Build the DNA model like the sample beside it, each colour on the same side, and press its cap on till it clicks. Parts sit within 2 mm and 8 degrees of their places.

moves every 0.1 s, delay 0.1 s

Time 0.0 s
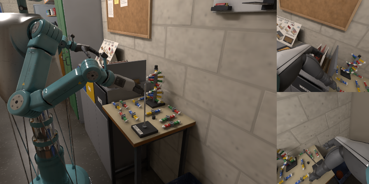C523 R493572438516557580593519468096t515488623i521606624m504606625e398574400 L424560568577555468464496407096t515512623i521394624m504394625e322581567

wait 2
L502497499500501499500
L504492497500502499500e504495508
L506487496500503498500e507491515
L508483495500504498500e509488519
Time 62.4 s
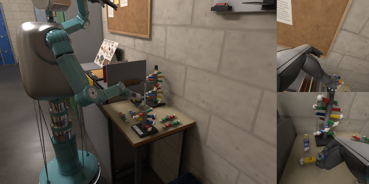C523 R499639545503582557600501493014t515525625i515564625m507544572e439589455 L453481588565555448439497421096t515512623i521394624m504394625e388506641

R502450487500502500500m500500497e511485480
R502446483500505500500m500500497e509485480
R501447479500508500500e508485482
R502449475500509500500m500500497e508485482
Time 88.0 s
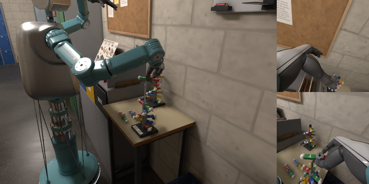C523 R518567462466587537573500568013t516527624i515565625m506545565e451549422 L453481588565555448439497421096t515512623i521394624m504394625e388506641

Rt500507499
R499500500
R493501502501499501500
R488502504502498501500
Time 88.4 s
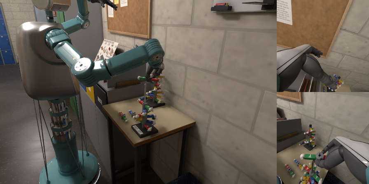C523 R517567462466587537573500568013t516527624i515565625m506545565e450549422 L453481588565555448439497421096t515512623i521394624m504394625e388506641

R488503504502498501500
R491503503502499501500
R495504502
R498505501
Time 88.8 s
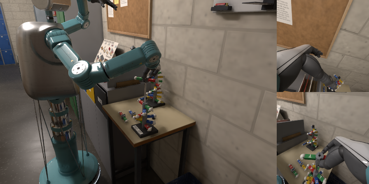C523 R513569464464585538572499570013t516527624i515565625m506545565e448553421 L453481588565555448439497421096t515512623i521394624m504394625e388506641

R500506500
R501507500
R500508500
R500510500
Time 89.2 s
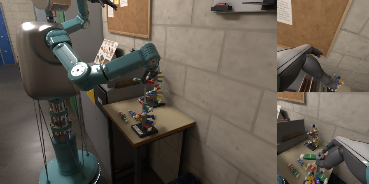C523 R513571464464585538572499570013t516527624i515565625m506545565e447554422 L453481588565555448439497421096t515512623i521394624m504394625e388506641

R500516500
R500524500
R500531500
R500535500
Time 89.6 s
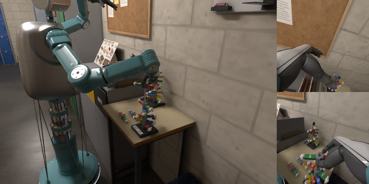C523 R513579464464585539572499570013t516527624i515565625m506545565e446558423 L453481588565555448439497421096t515512623i521394624m504394625e388506641

R500537500
R500535500
R500527500
R500517500
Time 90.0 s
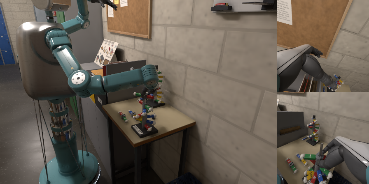C523 R513595464464585539572499570013t516527624i515565625m506545565e444564426 L453481588565555448439497421096t515512623i521394624m504394625e388506641

R500511500
R500508500t499507498
hold
hold
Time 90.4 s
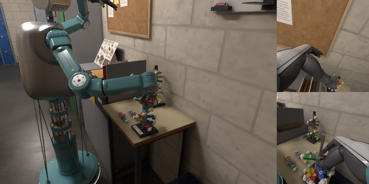C523 R513599464464585539572499570013t515527624i515565625m506545565e444565426 L453481588565555448439497421096t515512623i521394624m504394625e388506641

R500501500
hold
Rt500505499i501495499
Rt500502500i500498500
R500500500t500499500i500501500
Rt500499500i500501500
Rt500498500i500502500
Rt500498500i500502500
R500498499t500494500i500506500m500500501
R501490496t500489500i500511500m500499505
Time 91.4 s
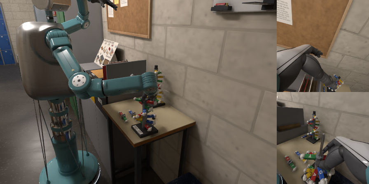C523 R513599464464585538572499570017t515525624i515568626m506545565e444565426 L453481588565555448439497421096t515512623i521394624m504394625e388506641

R501480490i500510500m500499507
R497471480m500499507
R490468470m500500505
R481474462
